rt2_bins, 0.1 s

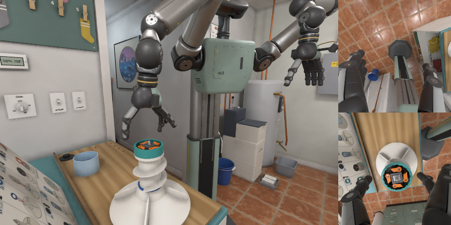R 364 -479 265, -15 -7 -99, -37 93 -1, 104, tips 0 -62 145, 23 101 131, 0 59 147, -23 102 129. L 382 154 412, 0 0 -100, 0 -100 0, 126, tips 0 76 145, 23 -74 147, 0 -74 147, -23 -74 147. Base. Camera 856 -541 425, -94 28 -20, 28 96 -1

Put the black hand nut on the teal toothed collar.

0 114 116 126 129 126 118 84 128 130 128 128 128 128 128 125 128 128 128 128 128 128 128 128 128 128 0 128 128 128 128 128 128 128 128 128 128 128 128 128 128 128
